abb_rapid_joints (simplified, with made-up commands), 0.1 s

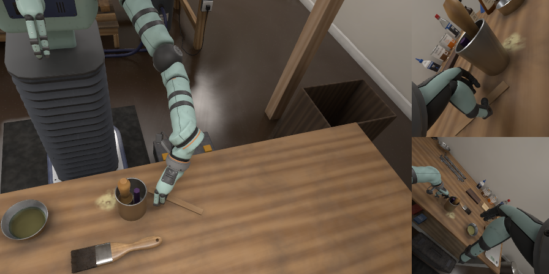R joints 129 43 -80 105 -120 104 -122, 404 22 383, 0 0 -100, 100 0 0, 81, tips 13 -10 103, 18 89 104, 3 90 105. L joints 59 31 -28 42 87 -70 -17, 657 237 20, -1 1 -100, -77 64 1, 17, tips 13 -19 91, 14 -60 92, 5 -37 62. Torso joints 316. Camera 1021 108 808, -53 32 -78, 33 93 16
T_ROB_R: MoveAbsJ [129.0,42.9,-80.1,104.9,-120.2,104.3,-122.4], v10, fine, tool0;
T_ROB_R: g_MoveTo 80.6;
T_ROB_R: Set_thumb [12.6,-10.3,103.3];
T_ROB_R: Set_index [17.8,89.0,104.3];
T_ROB_R: Set_middle [3.4,89.6,105.3];
T_ROB_L: MoveAbsJ [58.6,30.5,-27.6,42.4,86.5,-69.6,-17.4], v10, fine, tool0;
T_ROB_L: g_MoveTo 17.0;
T_ROB_L: Set_thumb [13.4,-18.8,90.5];
T_ROB_L: Set_index [13.8,-60.2,91.7];
T_ROB_L: Set_middle [5.1,-36.6,62.2];
Set_torso [315.8];

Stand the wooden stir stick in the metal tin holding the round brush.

T_ROB_L: MoveAbsJ [57.8,30.8,-27.6,43.5,86.4,-69.5,-17.1], v50, fine, tool0;
T_ROB_L: g_MoveTo 16.7;
T_ROB_L: Set_thumb [13.4,-18.7,90.6];
T_ROB_L: Set_index [13.4,-60.4,91.2];
T_ROB_L: Set_middle [5.0,-36.9,62.9];
